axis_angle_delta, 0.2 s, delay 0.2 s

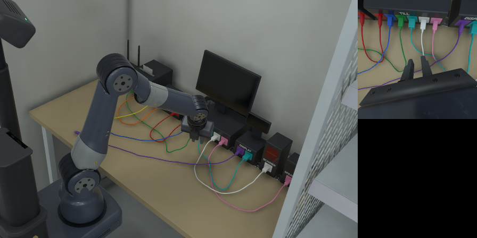R 517 -123 900, 35 14 -93, 39 -92 1, 21. Base. Camera -528 -834 1969, 62 48 -61, 66 -75 8

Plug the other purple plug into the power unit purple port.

position: -6.4 11.5 -0.3; rotation: 0.01 0.03 1.00 24.0
base: 0.0 0.0 0.0
